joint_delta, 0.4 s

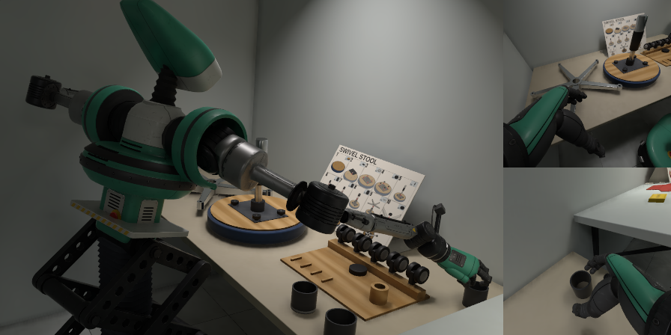R joints 38 74 -40 66 35 -27 116, 589 -686 96, 66 10 -74, 15 -99 0, 72, tips 16 3 124, 24 90 125, 6 91 125, -10 40 66, -21 39 60. L joints 79 110 -79 88 147 -68 -45, 371 524 229, -15 -46 -88, -96 29 0, 96, tips 15 12 123, 21 -106 124, 4 -106 125, -12 -107 122, -28 -104 102. Torso joints 143. Base. Camera -778 -1106 761, 71 64 -29, 68 -73 5

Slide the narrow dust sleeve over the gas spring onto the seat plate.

R570433483390545524387499t500500500i500500500m500500500r499500500l500500500
